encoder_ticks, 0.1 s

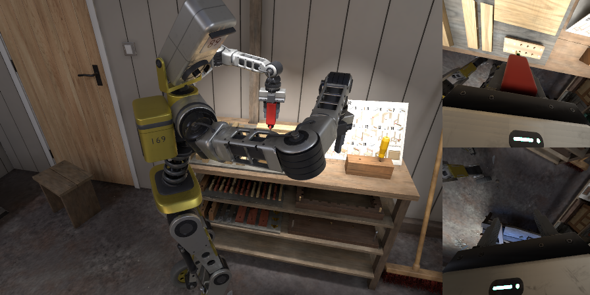R joints 120 64 -103 108 -73 100 -46, 400 -300 1134, 0 0 -100, 100 0 0, 70. L joints 104 40 -104 97 -79 83 111, 462 169 1035, -1 -2 -100, 82 -57 0, 42. Torso joints 466. Base. Camera -116 -896 1620, 25 81 -53, 95 -32 -4
3414,2774,875,3272,1212,3181,1522,70,3232,2500,860,3154,1149,2992,3305,42,466,0,0,2048

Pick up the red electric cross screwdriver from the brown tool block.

3414,2774,875,3272,1212,3180,1522,70,3233,2500,861,3154,1150,2993,3305,32,466,0,0,2048
